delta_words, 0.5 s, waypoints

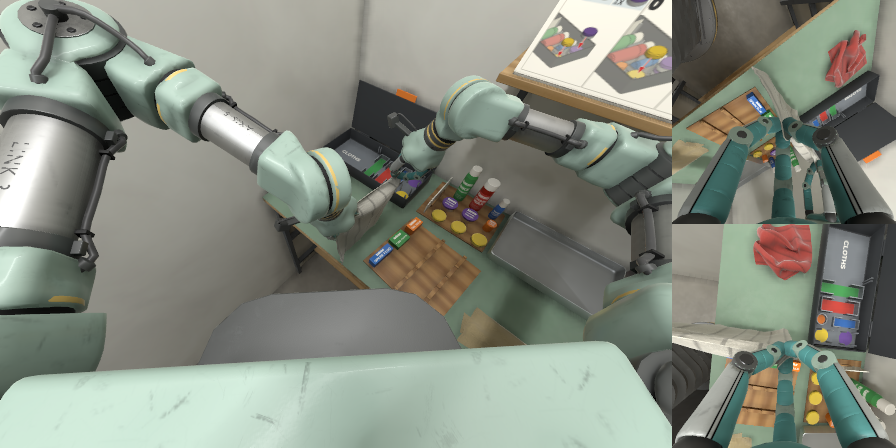R 158 427 446, -26 91 33, 89 9 45, 0, tips 0 -5 148, 6 3 148, -9 7 148. L 5 425 292, 14 91 40, -73 -18 66, 0, tips 0 6 148, 7 -6 148, -7 -6 148. Base. Head -3 56. Camera 1492, 0 83 55, 100 0 0

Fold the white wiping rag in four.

R right 1 down 18 near 9 tipaway 0 open 45t500531477i465480467m536477467 L left 3 down 17 near 12 open 42t500470479i466522467m535522467 B500500500
